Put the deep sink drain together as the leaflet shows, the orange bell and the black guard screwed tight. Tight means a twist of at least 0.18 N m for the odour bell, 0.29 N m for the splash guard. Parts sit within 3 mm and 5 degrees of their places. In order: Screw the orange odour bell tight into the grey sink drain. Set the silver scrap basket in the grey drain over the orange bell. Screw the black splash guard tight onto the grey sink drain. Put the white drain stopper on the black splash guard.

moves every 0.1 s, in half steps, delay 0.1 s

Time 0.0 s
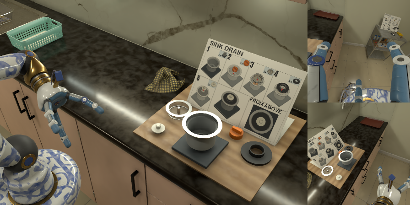C539 R444653409561542433421524443142t500418647i571541647m429541647e367608381

hold
B503497499
B509489498
B518479497
B526469495
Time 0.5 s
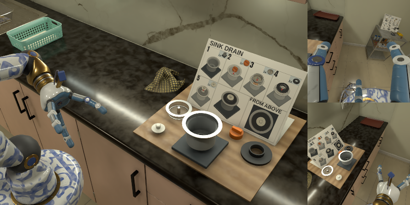C539 R448653408561542433421524443142t500418647i571541647m429541647e370609381

B531462493
B535458493
B538455493
B537455492
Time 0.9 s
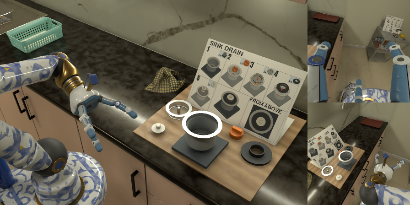C539 R471653404560542432420524445142t500418647i571541647m429541647e390609378

B535458492
B530464494
B523472496
B515482497
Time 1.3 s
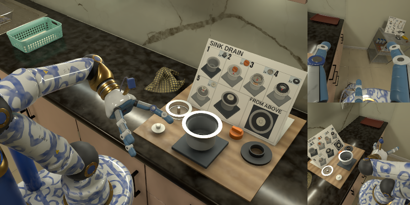C539 R493653398558542430419524447142t500418647i571541647m429541647e413608375

B507492498
hold
hold
hold
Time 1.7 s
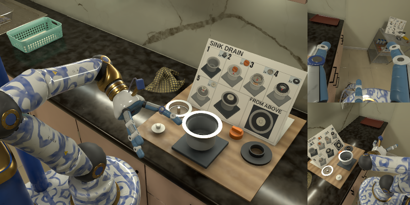C539 R497653397558542430419524447142t500418647i571541647m429541647e419608374

hold
hold
R508504508501500502500t500503500i498499500m502499500
R520508520504500505500t500508500i493496500m507496500
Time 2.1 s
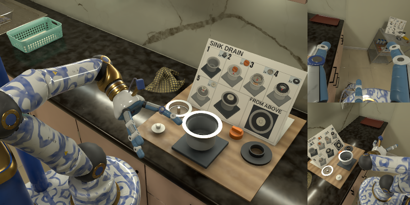C539 R497653398558542430419524447142t500418647i571541647m429541647e419608374

R535516535507498510500t500512500i490494500m510494500
R548524549509496516500t500510500i491495500m509495500
R560530563512494519500t500508500i491495500m509495500
R569532572516494521500t500506500i491495500m509495500
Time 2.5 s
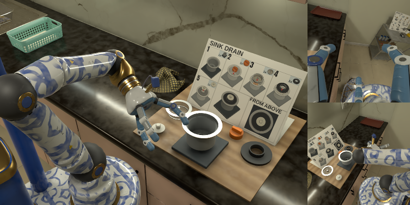C539 R506657406554551433417519448122t500431647i560535647m440535647e426603382

R571534574516494521500t500505500i491495500m509495500
R571536574516492521500t500506500i491495500m509495500
R571536574518490521500t500507500i491495500m509495500
R571534574517490519500t500507500i491494500m509494500
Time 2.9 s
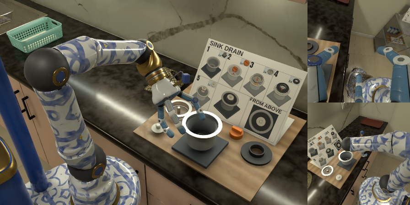C539 R521666423546567442416511446101t500438647i549529647m451529647e442598398

R571534574517492519500t500508500i491494500m509494500
R574536575518492521500t500508500i490494500m510494500
R573536573517490519500t500508500i490494500m510494500
R571536574519490518500t500508500i489494500m511494500
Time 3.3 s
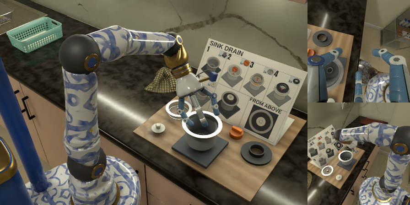C539 R537674439537580453418505444077t500448647i538522647m462522647e457598413

R571536574519490518500t500510500i489494500m511494500
R573536573519490518500t500512499i488494499m512494499
R573536573519490518500t500512499i490494499m510494499
R571536574519490518500t500512500i495497500m505497500e594546526
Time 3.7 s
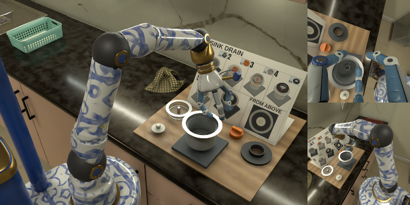C539 R553683455526590466421500439049t500461647i525515647m475515647e473603425

R571538574519490518500t500512500i496498500m504498500e616558500
R572540569521490517500i499500500m501500500e623572488
R564544562522490516500t500506498i489494496m511494496e612578482
R550552550520492515500t500501500i499499500m501499500e600584480
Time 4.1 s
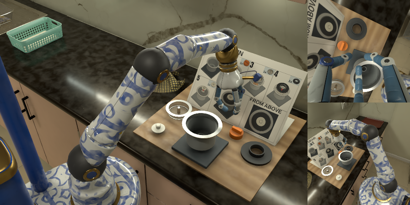C539 R568692471515597480425498434033t500474646i521512647m479512647e497617429

R539564533519492514500t500504499i496497498m504497498e583578475
R527572521519492514500t500512496i489493494m511493494e567570469
R516570512518492512500t500500501i502501501m498501501e553560466
R510564507515494509500t500498502i506504503m494504503e541550469
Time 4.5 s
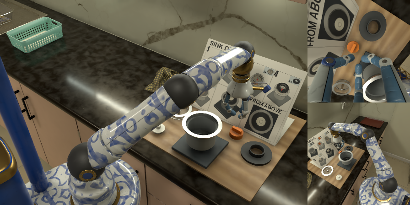C539 R575706479504600493429498429013t500482644i511506642m489506642e516635424

R504546505510496507500e527538477
R503528503506498504500e517526484
hold
R500502500
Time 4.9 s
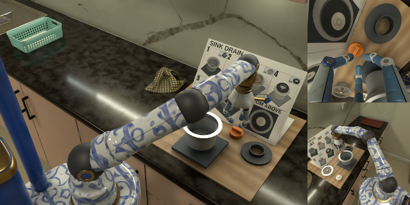C539 R576715480500600500431500427029t500477647i520511647m480511647e523643419

hold
hold
hold
hold
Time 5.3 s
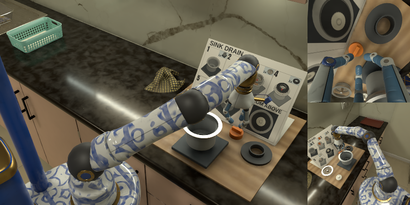C539 R576715480500600500431500427030t500477647i520512647m480512647e523644419

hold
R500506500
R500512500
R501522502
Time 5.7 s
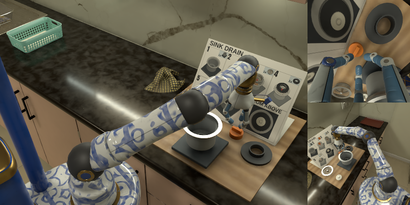C539 R576716480500600500431500427030t500477647i520512647m480512647e523644419

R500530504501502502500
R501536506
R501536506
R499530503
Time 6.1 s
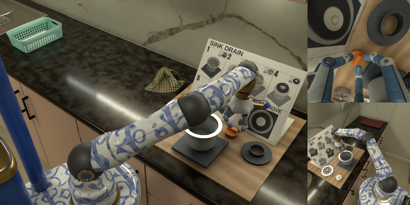C539 R576723481499600500431500428030t500477647i520512647m480512647e524647420

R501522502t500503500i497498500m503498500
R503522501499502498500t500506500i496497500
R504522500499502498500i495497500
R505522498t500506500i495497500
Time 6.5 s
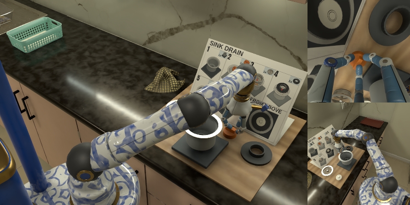C539 R575725482499600501430500428023t500481647i517510647m484511644e525648420

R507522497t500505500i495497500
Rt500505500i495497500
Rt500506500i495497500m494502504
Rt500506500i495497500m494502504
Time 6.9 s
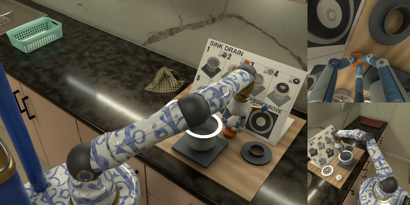C539 R575725482499600501430500428014t500488647i512507647m484510643e525648420

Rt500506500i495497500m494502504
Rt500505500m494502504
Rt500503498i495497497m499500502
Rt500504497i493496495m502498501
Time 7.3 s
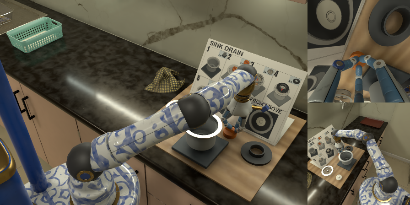C539 R575725481499600501430500428009t500494647i508505648m482511643e525648420

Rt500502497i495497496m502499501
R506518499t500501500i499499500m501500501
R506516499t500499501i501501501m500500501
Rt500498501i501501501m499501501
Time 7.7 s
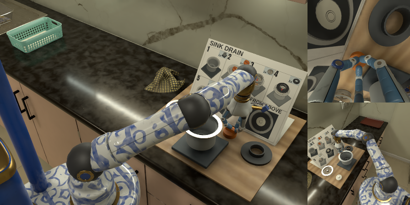C539 R575725481499600501430500428009t500494646i509505647m482511642e525648420

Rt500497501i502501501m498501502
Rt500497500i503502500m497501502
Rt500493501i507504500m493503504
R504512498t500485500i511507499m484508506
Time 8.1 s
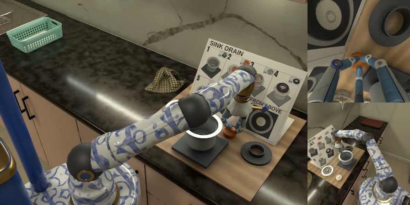C539 R576726481499600501430500428013t500491647i511506648m482512641e525648420

R504510498t500487500i509505499m480510507
R502504499t500492499i505503499m477512507
R500498500m475513507
R496484502m474514506
